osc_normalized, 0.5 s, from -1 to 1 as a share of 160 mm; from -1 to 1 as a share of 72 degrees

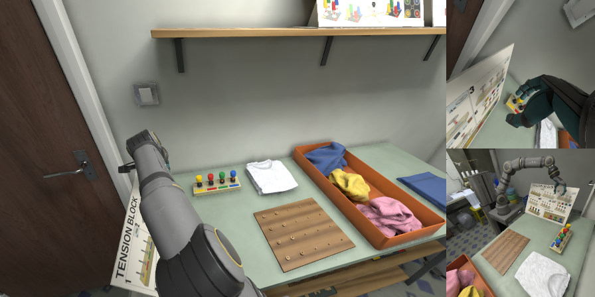R 536 198 1048, -4 -11 -99, 99 -11 -3, 40, tips 12 13 104, 20 65 105, 5 66 106. Base. Camera 25 136 1482, 80 -22 -56, -27 -96 0

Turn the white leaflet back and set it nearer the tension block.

[-0.142, 0.149, 0.095, -0.017, 0.053, 0.287, 0.00, 0.000, 0.000, 0.000, 0.000, 0.000, 0.000, 0.000, 0.000, 0.000, 0.000, 0.000, 0.000]
